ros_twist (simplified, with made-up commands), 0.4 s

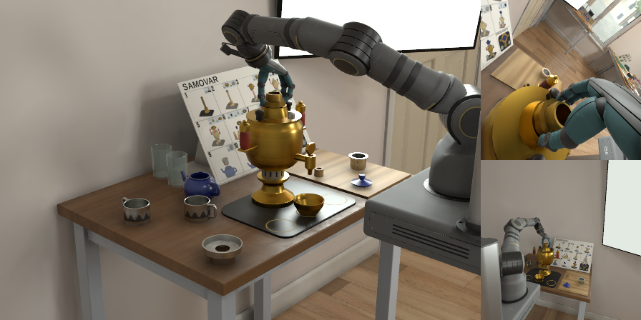R 551 26 274, 0 -1 -100, -26 -97 1, 50, tips 12 7 105, 21 70 105, 5 70 105. Base. Camera -526 1292 730, 64 -68 -35, -73 -68 -1

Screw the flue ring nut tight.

twist: {linear: {x: -0.001, y: 0.000, z: 0.004}, angular: {x: 0.00, y: 0.00, z: 0.00}}
gripper: {position: 0.052}
thumb: {thumb_x: -0.003, thumb_y: -0.047, thumb_z: 0.005}
index: {index_x: 0.003, index_y: 0.023, index_z: 0.002}
middle: {middle_x: 0.000, middle_y: 0.024, middle_z: 0.004}
cmd_vel: {linear: {x: 0.000, y: 0.000}, angular: {z: 0.000}}
